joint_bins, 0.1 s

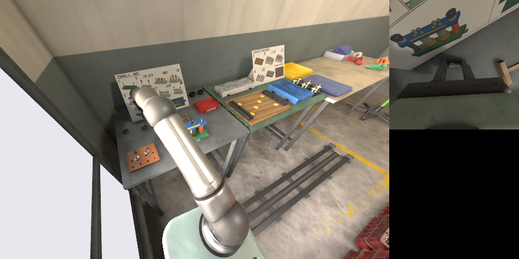R joints -19 52 -8 62 -1 56 34, 727 157 16, 20 -7 -98, -33 -94 0, 35. Torso joints 407. Base. Head -22 46. Camera 7 120 599, 64 -26 -72, -37 -93 0

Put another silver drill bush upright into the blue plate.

128 128 128 128 128 128 128 82 128 128 128 128 128 128
